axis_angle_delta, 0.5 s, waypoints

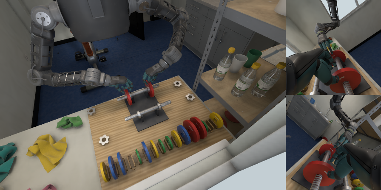R 303 34 156, 15 27 -95, -8 96 26, 30, tips 15 23 124, 24 68 125, 6 68 125, -10 40 65. L 292 189 159, 2 -25 -97, -8 97 -25, 30, tips 15 -24 124, 24 -69 125, 6 -68 125, -10 -41 64. Base. Camera 888 -11 788, -62 16 -77, 32 94 -7

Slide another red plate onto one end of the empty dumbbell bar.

right position: 9.5 -4.1 4.0; rotation: -0.78 -0.62 -0.08 5.1; gripper: 2.4; thumb: 0.0 0.3 -0.1; index: 0.0 -0.1 -0.1; middle: 0.1 0.0 -0.1; ring: 0.0 0.0 0.2
left position: 8.9 3.1 4.2; rotation: 0.60 -0.79 0.13 7.0; gripper: 1.8; thumb: 0.1 -1.0 -0.1; index: -0.1 0.4 -0.2; middle: 0.0 0.4 -0.1; ring: 0.0 0.0 -0.1
base: 0.0 0.0 0.0
